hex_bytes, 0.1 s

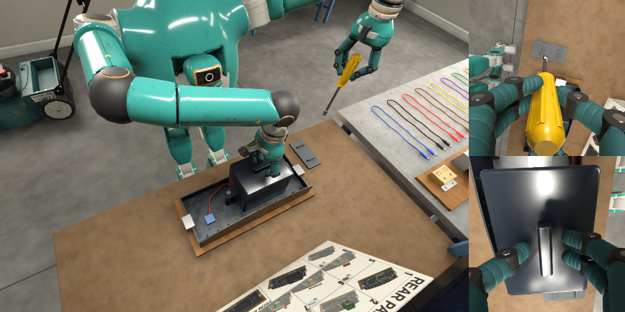R 113 562 346, 0 100 5, -47 -4 88, 31, tips 0 -25 145, 12 23 147, -12 23 146. L 331 378 535, 0 100 0, 61 0 -79, 13, tips 0 16 145, 12 -12 145, -12 -16 145. Base. Camera 742, 5 83 55, 100 -6 0

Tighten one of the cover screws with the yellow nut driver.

800800800800800800BF2800800800800800800800800800800800800800800800FFF800800800800800800800800800800800800
